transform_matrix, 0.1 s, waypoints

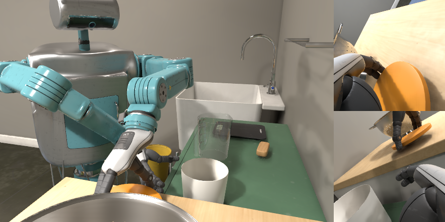R 549 114 869, 67 69 -29, 72 -70 0, 96, tips 15 -31 112, 21 124 112, 4 124 114. L 688 -58 921, 21 8 -97, -50 86 -3, 96, tips 15 22 117, 21 -117 117, 4 -117 119. Camera 1095 -193 1231, -84 45 -29, 47 88 -1
right matrix: 0.202 0.717 0.667 0.549 0.211 -0.697 0.685 0.114 0.956 0.003 -0.292 0.869; gripper: 0.096; thumb: 0.015 -0.031 0.112; index: 0.021 0.124 0.112; middle: 0.004 0.124 0.114
left matrix: -0.839 -0.502 0.212 0.688 -0.496 0.864 0.084 -0.058 -0.225 -0.035 -0.974 0.921; gripper: 0.096; thumb: 0.015 0.022 0.117; index: 0.021 -0.117 0.117; middle: 0.004 -0.117 0.119

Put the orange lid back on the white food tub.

right matrix: 0.201 0.721 0.663 0.549 0.206 -0.693 0.691 0.114 0.958 -0.003 -0.288 0.869; thumb: 0.016 -0.032 0.112; index: 0.021 0.125 0.112; middle: 0.004 0.125 0.113
left matrix: -0.843 -0.497 0.205 0.680 -0.490 0.868 0.085 -0.031 -0.220 -0.029 -0.975 0.931; thumb: 0.016 0.018 0.118; index: 0.021 -0.115 0.118; middle: 0.004 -0.115 0.119
